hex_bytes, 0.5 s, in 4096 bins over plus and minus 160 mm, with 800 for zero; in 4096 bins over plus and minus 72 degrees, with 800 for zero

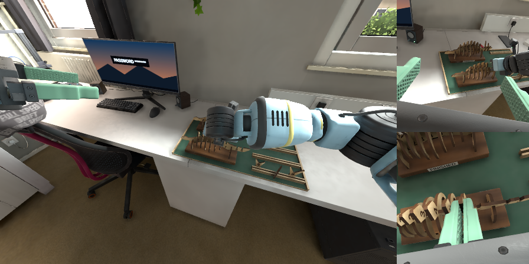R 96 359 389, 20 77 61, 95 0 -32, 4. L -238 100 263, 60 37 71, 76 0 -65, 110. Base. Camera 1183, 0 65 76, 100 0 0

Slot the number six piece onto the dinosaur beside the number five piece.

7DB80381E8037FA800D37800800800800800800000800800800
